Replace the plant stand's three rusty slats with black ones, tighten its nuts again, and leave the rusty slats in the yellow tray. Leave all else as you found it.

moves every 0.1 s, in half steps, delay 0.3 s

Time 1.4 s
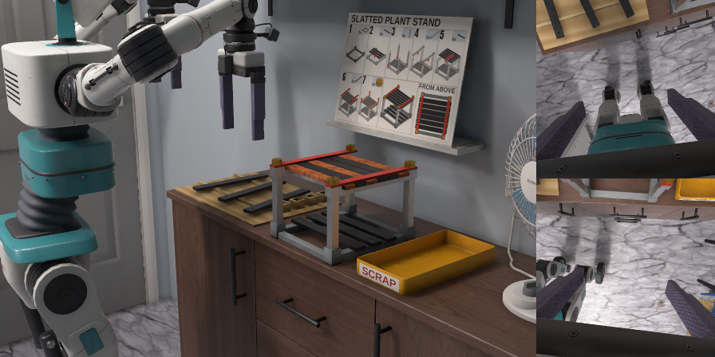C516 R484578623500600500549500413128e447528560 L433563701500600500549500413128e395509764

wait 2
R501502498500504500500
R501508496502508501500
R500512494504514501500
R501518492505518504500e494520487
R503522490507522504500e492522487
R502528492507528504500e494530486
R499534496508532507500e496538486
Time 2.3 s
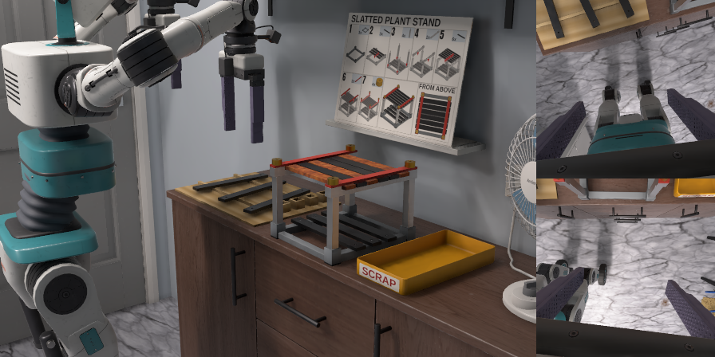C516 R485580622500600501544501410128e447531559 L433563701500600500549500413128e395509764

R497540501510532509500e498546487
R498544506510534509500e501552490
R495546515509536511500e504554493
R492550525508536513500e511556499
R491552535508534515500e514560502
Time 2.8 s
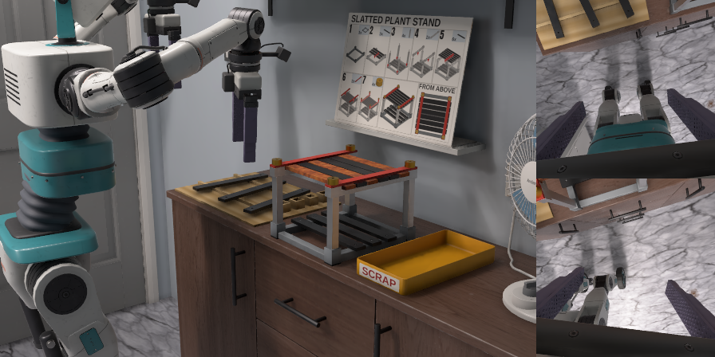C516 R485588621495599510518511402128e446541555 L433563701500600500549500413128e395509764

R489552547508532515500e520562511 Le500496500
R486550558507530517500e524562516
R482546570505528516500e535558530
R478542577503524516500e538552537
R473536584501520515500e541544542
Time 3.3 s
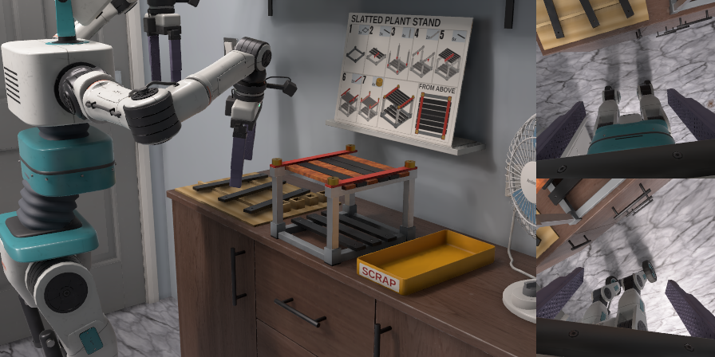C516 R483601627488597520486518403128e449557556 L433562701500600500549500413128e395508764

R469532585498518514500e545534550
R467528584494516511500e547524555
R466522581492514506500e548514559
R464518574491512503500e546506561
R464516568489512501500e543496562
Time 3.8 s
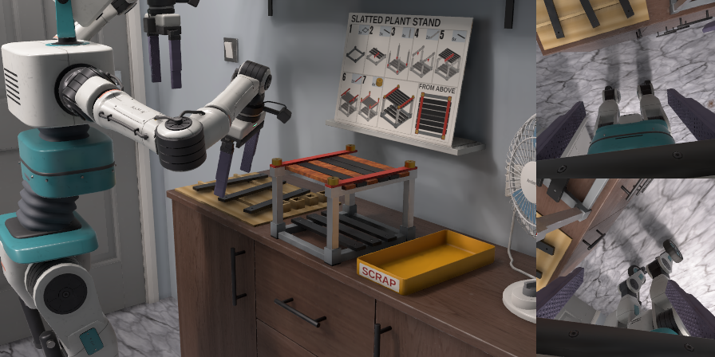C516 R477613648479594526461517410128e460571567 L433562701500600500549500413128e395508764

R466516561488510498500e541488563
R469514551487510496500e537480562
R472512541486510491500e533472561
R479510533487508489500e528470557
R484510524487508488500e523468553
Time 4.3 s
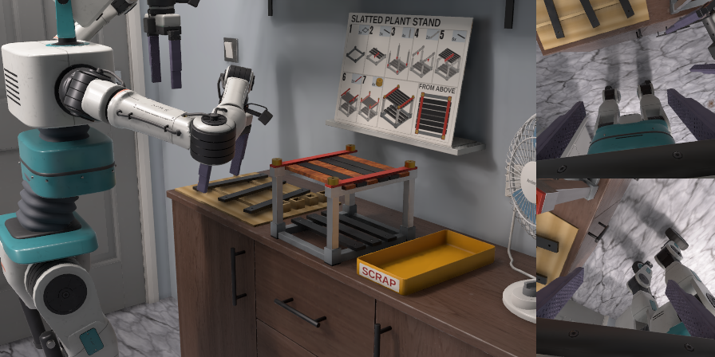C516 R466619671479596519449505414128e473571585 L433562701500600500549500413128e395508764

R488510517489508488500e518468543
R494510513489506488500e514470540
R495508509491506489500e511472533
R498506506493506489500e507472530
R501504504494504492500
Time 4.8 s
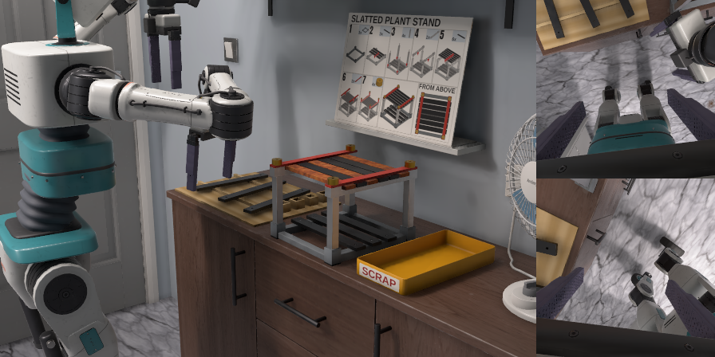C516 R460622679490599507442500419128e480563601 L433563701500600500549500413128e395509764

R501502503496504494500e504488514
R502502501497502495500
hold
hold
R500498500500500500460 L500502500500500500460
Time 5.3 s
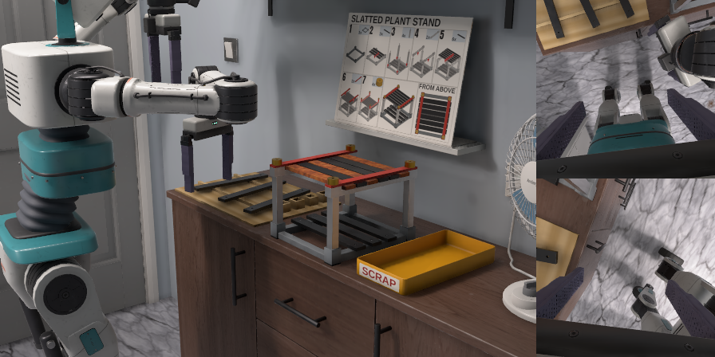C516 R460623681499600500438500422128e482557609 L433563701500600500549500413128e395509764

R500492500500500500460 L498506506500502500460
R500482500500500500460 L498514514500504500460
R500466500500500500460 L496528526500506500500
R500450500500500500460 L494542538500510500460
R499434502e499460497 L491556556502514501468
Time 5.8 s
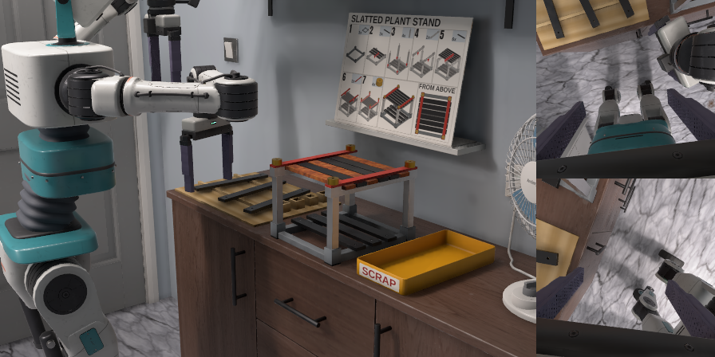C516 R460623681500600500438500422122e482556609 L433563701500600500549500413128e394509765

R496410507e496454486 L484582575507516504500
R491398516 L481606586513514511500
R495426503 L487588567508516507500
R498460499 L489568561506516502500
R499478502 L489564561504516501500e468538540
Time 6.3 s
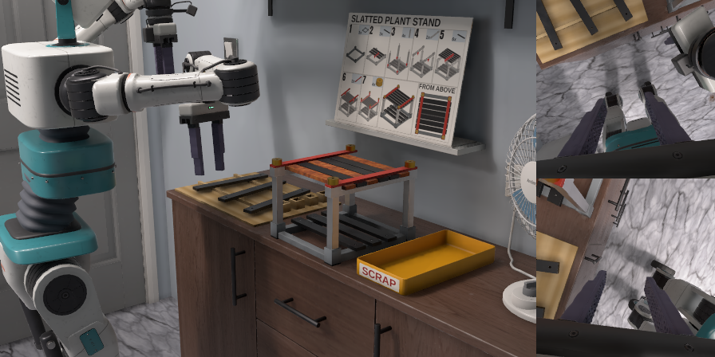C516 R460610680506599492436497423060e483548616 L431573712503600497538496408060e390518777

R499490504503500503500 L491556556502514501500e468532534
L494546544502512501500
L495532530502508501500
L496518518500504500500
hold
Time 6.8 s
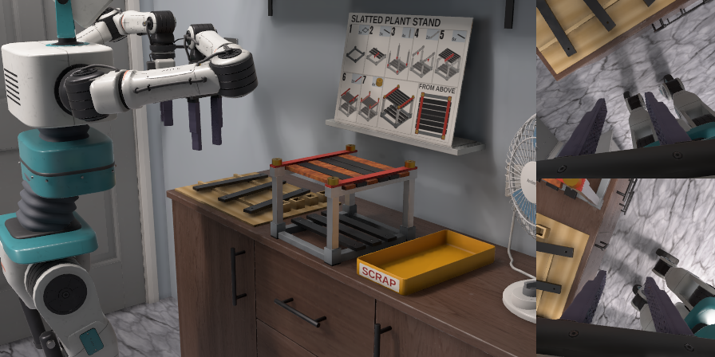C516 R460599681501600499437500422060e482544610 L428593728500600499525499403060e382530789

L499502502
hold
hold
hold
B500500496
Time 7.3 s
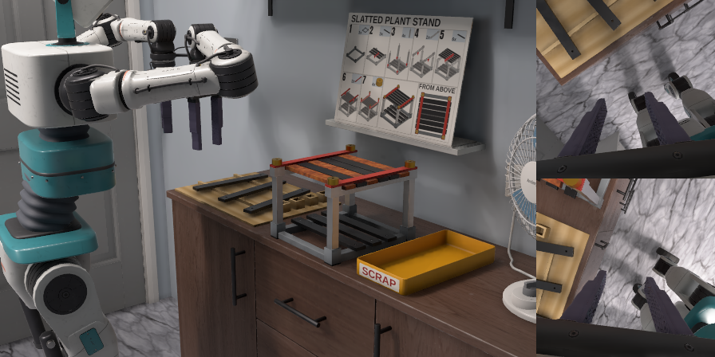C516 R460599681500600500437500422060e482544610 L427599734500600500520500402060e379534792

B500500488
B500500479
R501500498 B500500470
L503500499 B500500462
B500500455
L501500498 B500500449
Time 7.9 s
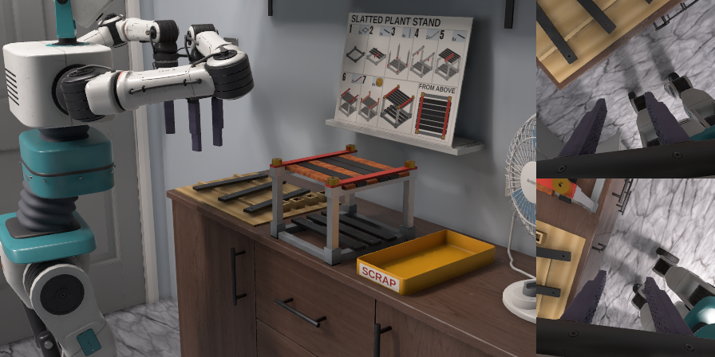C516 R460599676500600500434500425060e480544606 L430599731500600500515500401060e384534792

B500500442
B500500436
R501500498 B500500431
B500500427
B500500424
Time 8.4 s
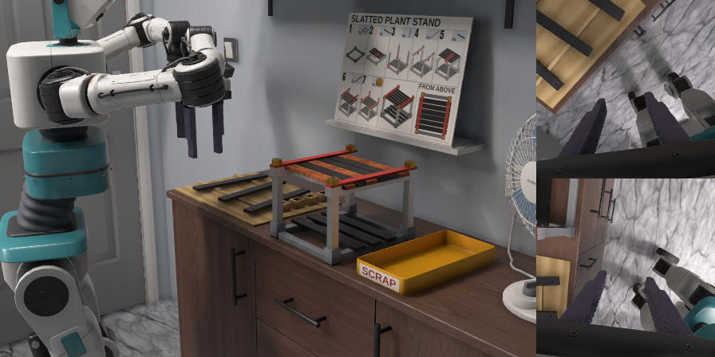C516 R460599657500600500420500439060e467544586 L442599717500600500496500400060e406534786

R498500499 B500500422
B500500420
B500500420
B500500420
B500500421
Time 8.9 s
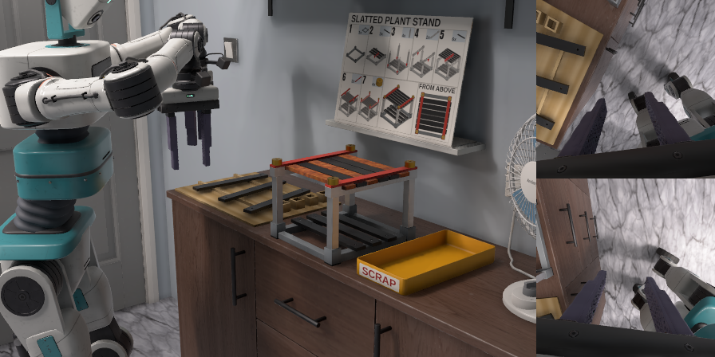C516 R453599630500600500406500465060e440544560 L453599693500600500467500406060e438534769

B500500423
B500500427
B500500431
B500500436
B500500441
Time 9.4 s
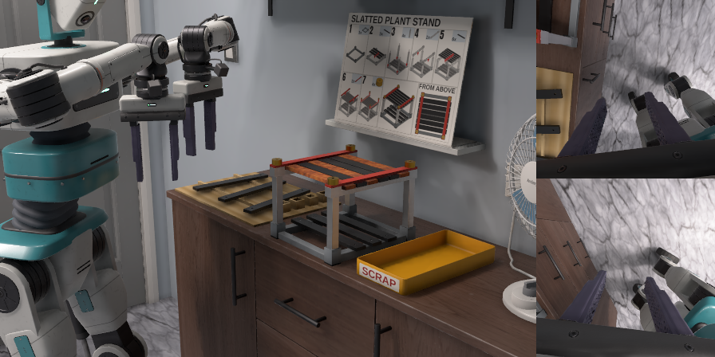C516 R438599605500600500400500495060e404544543 L457599665500600500440500420060e466534742

B500500447
R502500501 B500500454
B500500462
B500500470
B500500478
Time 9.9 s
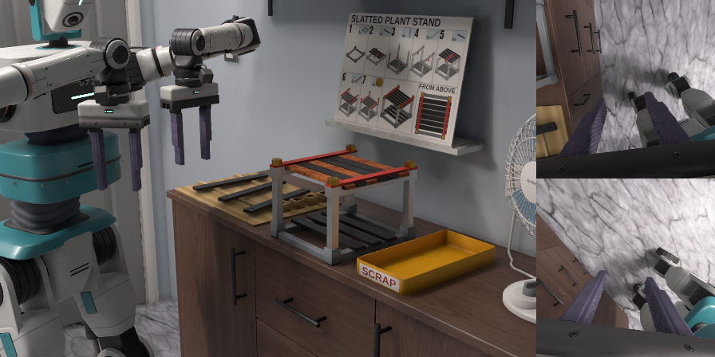C516 R422599590500600500402500518060e373544537 L454599644500600500423500436060e481534716

B500500487
R501500503 L501500503 B501500495
B505500499
B514500500
B525500499
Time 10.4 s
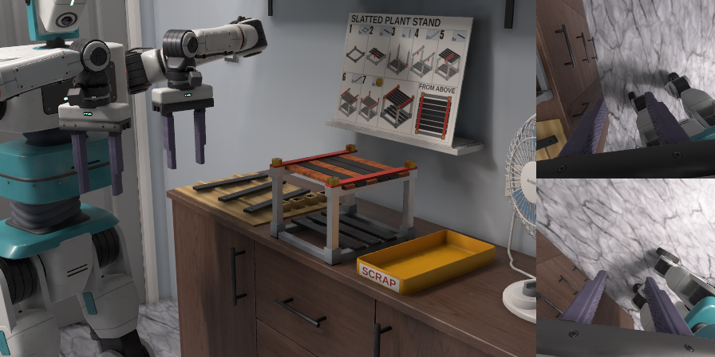C516 R415599585500600500404500526060e359544537 L451599636500600500418500443060e486534703

B535500499
R503502497 B544500499
B551500498
B557500498
B562500498
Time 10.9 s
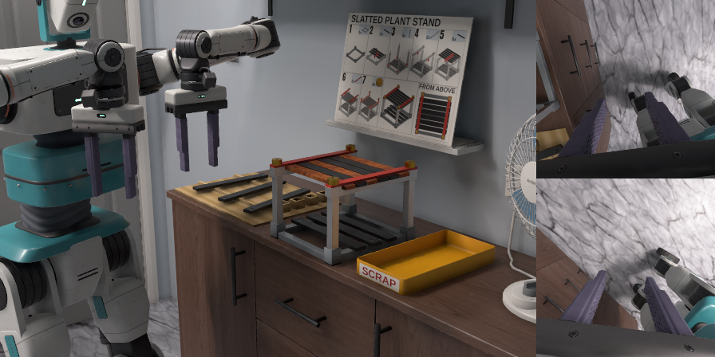C516 R425599578500600500404500527060e367544531 L461599629500600500418500443060e494534697

B565500498
B566500498
B565500498
B564500498
B560500498
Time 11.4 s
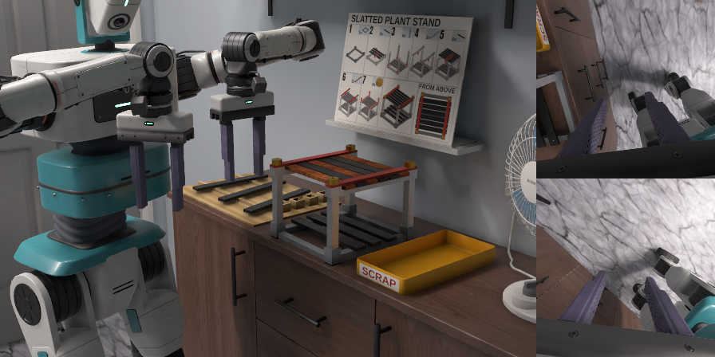C516 R449599559500600500404500527060e392544511 L485599610500600500418500443060e520534677

B555499498
B548499499
B541500499
B532500499
B522500499
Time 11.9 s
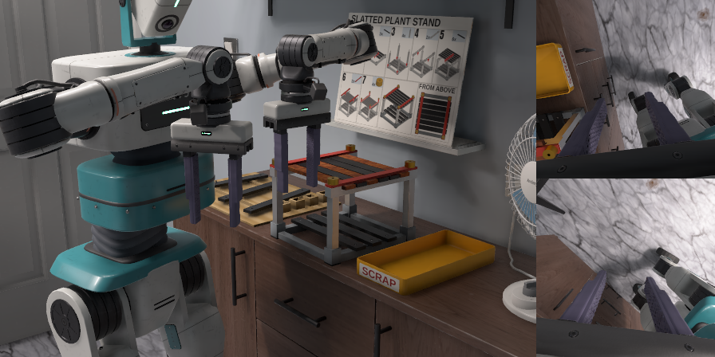C516 R477599536500600500404500528060e418544490 L514599586499600500417500444060e547534654

B512500500
B503500501
B499500507
B499500515
B501500524
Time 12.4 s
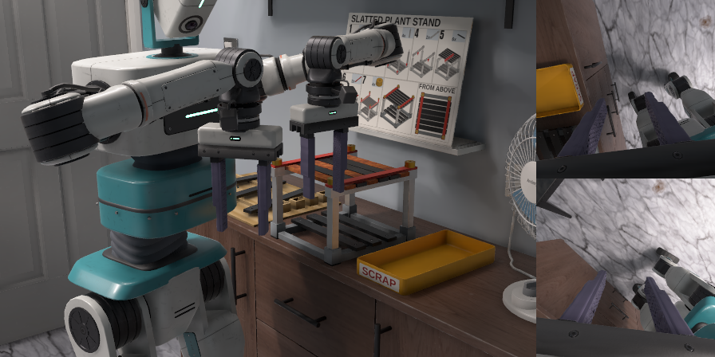C516 R488599527500600500404500528060e430544480 L525599578499600500417500444060e560534644

B501500531
R502500501 B501500539
B500500546
L499500502 B500500553
B500500559
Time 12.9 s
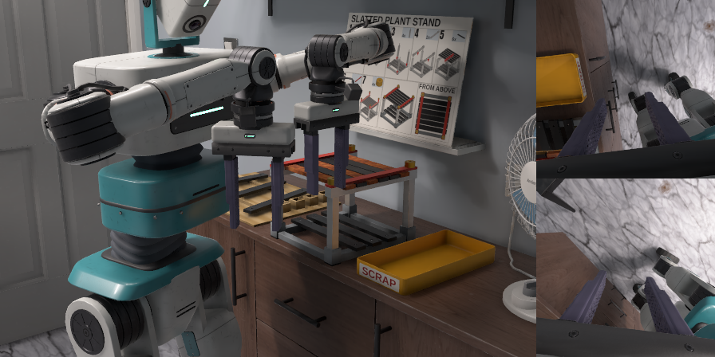C516 R494599532500600500402500520060e439544480 L527599585500600500422500438060e557534653

B500500565
B500500569
B500500573
B500500576
L501500503 B500500579
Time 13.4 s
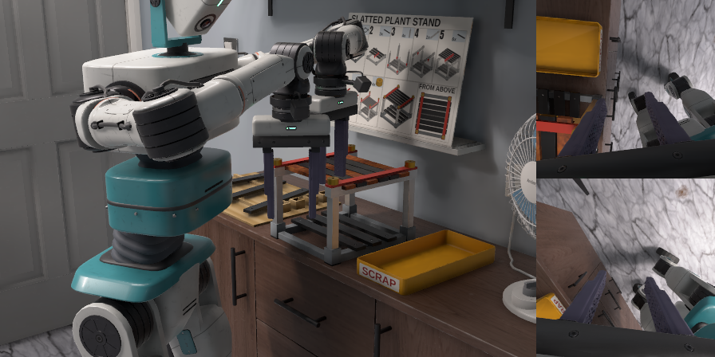C516 R508599545500600500400500501060e467544483 L530599603500600500436500423060e545534677

R499500502 B500500580
B500500581
B500500581
B500500579
B500500577
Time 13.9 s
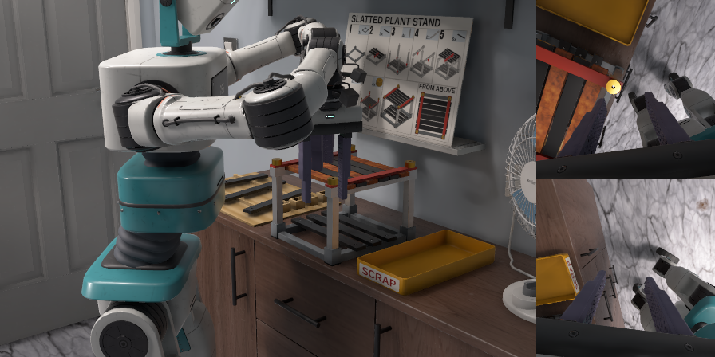C516 R524599568500600500404500471060e503544498 L528599631500600500461500408060e521534706

B500500575
B500500571
B500500566
B500500561
L501500498 B500500556
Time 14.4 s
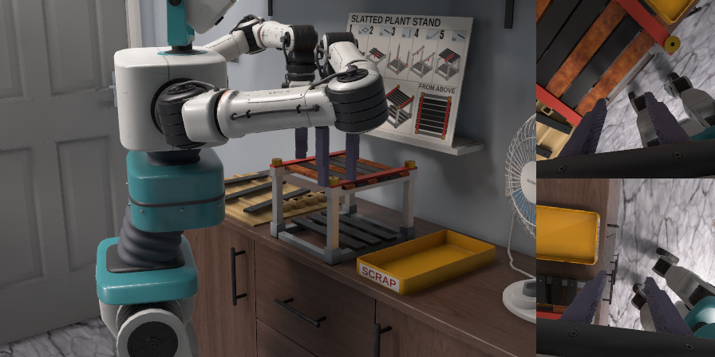C516 R533599599500600500419500441060e534544522 L516599659500600500493500400060e488534726

B500500549
B500500542
R501500498 B500500535
B500500527
L501500498 B500500519
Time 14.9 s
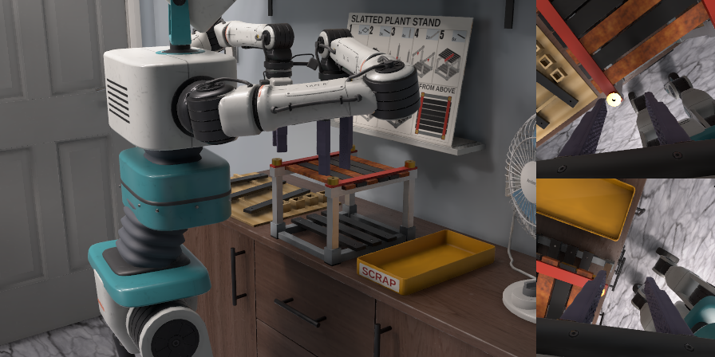C516 R533599620500600500434500425060e551544546 L503599675500600500515500401060e460534735

B500500511
R501500498
hold
hold
hold
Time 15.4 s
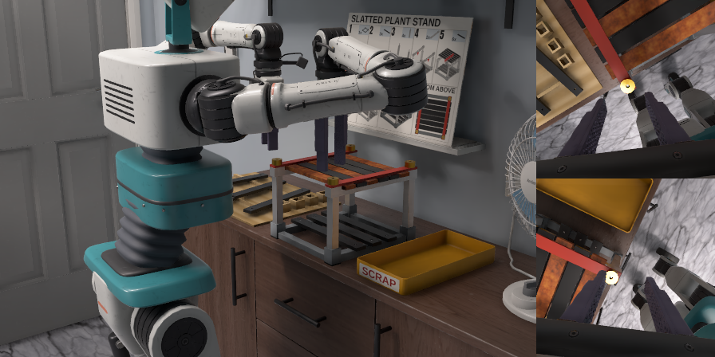C516 R532599627500600500440500420060e557544557 L498599679500600500523500403060e449534736

R506500506500522500482 L509500499500516500482
R515500511501544498500 L517502499500530500500
R527500521503558499500 L520504498500536500500
R538500531503568497500 L517502499500534500500
R554500542503576497500 L511500499502520501500
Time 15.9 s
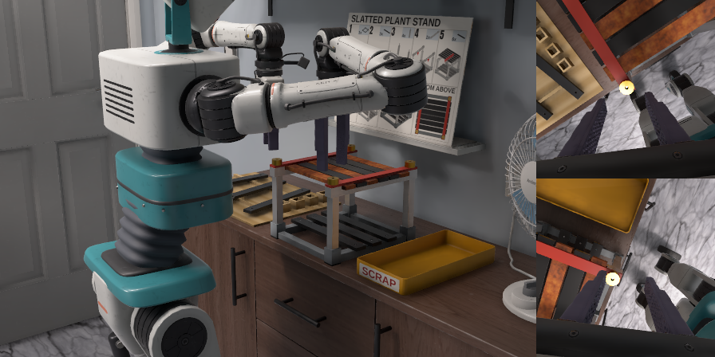C516 R533599628500600500431500428060e557544557 L500599679500600500515500401060e449534736

R564500550506582496500
R568498555508588496500
R570498556509592497500e499490537
R570500556509594497500e497486537
R570500556509596497500
